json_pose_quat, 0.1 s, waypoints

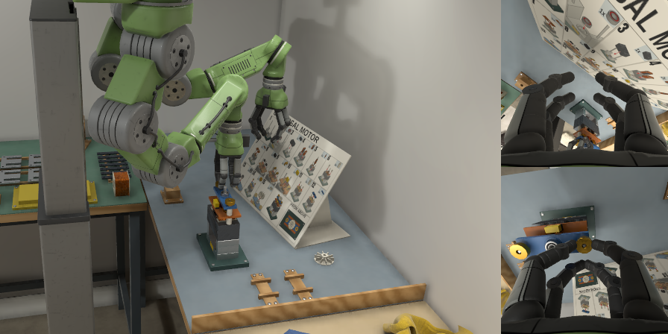R 300 15 987, -1 0 -100, 7 100 0, 18, tips 19 -17 145, 18 17 146, -18 5 146, -18 -4 146. L 475 200 1040, 0 0 -100, 73 -68 0, 30, tips 19 23 147, 18 -23 147, -18 -23 147, -18 23 147. Base. Camera -103 -1388 1703, 29 86 -42, 96 -29 7
{"right": {"position": [0.300, 0.015, 0.987], "rotation": [0.003, -0.035, -0.999, 0.001], "gripper": 0.018, "thumb": [0.019, -0.017, 0.145], "index": [0.018, 0.017, 0.146], "middle": [-0.018, 0.005, 0.146], "ring": [-0.018, -0.004, 0.146]}, "left": {"position": [0.475, 0.200, 1.040], "rotation": [0.001, 0.917, 0.398, -0.001], "gripper": 0.030, "thumb": [0.019, 0.023, 0.147], "index": [0.018, -0.023, 0.147], "middle": [-0.018, -0.023, 0.147], "ring": [-0.018, 0.023, 0.147]}, "base": [0.000, 0.000, 0.000]}

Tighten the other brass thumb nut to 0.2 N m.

{"right": {"position": [0.299, 0.010, 0.988], "rotation": [0.004, -0.176, -0.984, 0.000], "gripper": 0.005, "thumb": [0.019, 0.012, 0.129], "index": [0.018, -0.025, 0.118], "middle": [-0.018, -0.037, 0.112], "ring": [-0.018, 0.038, 0.111]}, "left": {"rotation": [-0.002, 0.916, 0.400, -0.001], "middle": [-0.018, -0.022, 0.147], "ring": [-0.018, 0.022, 0.147]}}
